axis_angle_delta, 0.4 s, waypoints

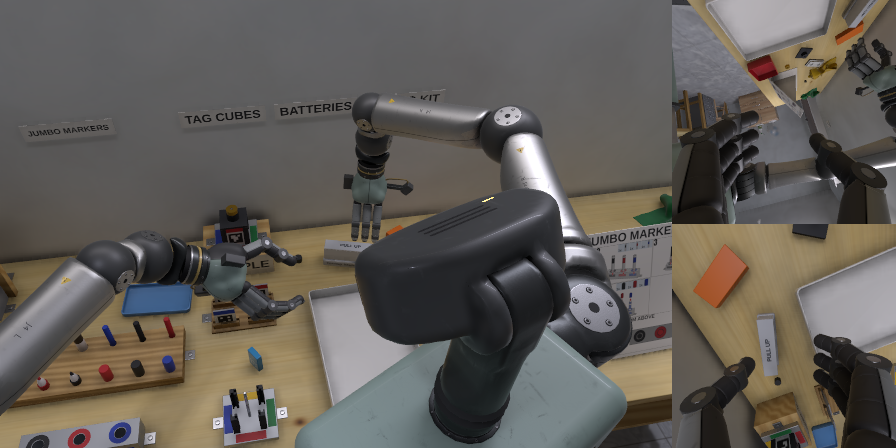R 618 -352 169, -6 8 -100, -74 66 10, 67, tips 0 -43 145, 23 42 147, 0 42 147, -23 42 147. L 439 -32 364, -33 -80 -49, 78 -53 33, 58, tips 0 39 144, 23 -37 146, 0 -37 146, -23 -37 146. Base. Camera -65 248 1071, 57 -42 -71, -59 -81 1

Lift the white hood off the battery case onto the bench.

right position: 0.3 -0.7 -0.8; rotation: -0.98 -0.19 -0.05 1.4; gripper: 7.2; thumb: 0.0 -0.2 0.0; index: 0.0 0.2 0.0; middle: 0.0 0.2 0.0; ring: 0.0 0.2 0.0
left position: -0.5 -1.3 1.1; rotation: -0.45 0.81 0.38 17.4; gripper: 6.6; thumb: 0.0 0.4 0.1; index: 0.0 -0.4 0.0; middle: 0.0 -0.4 0.0; ring: 0.0 -0.4 0.0
base: 0.0 0.0 0.0
